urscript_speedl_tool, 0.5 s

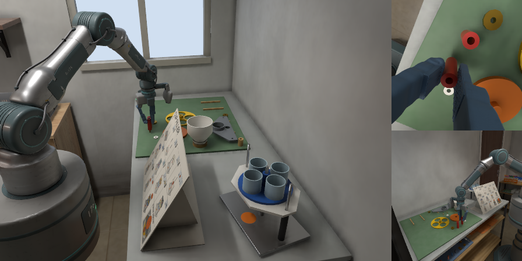R -230 659 1282, 0 100 0, 93 0 37, 18. Base. Camera 733, -1 49 87, 100 1 0

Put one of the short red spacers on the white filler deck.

speedl(in_tool([-0.134, 0.058, -0.213, 0.00, 0.00, 0.00]), a=5)
rq_move(255)
set_base([0.000, 0.000, 0.000])
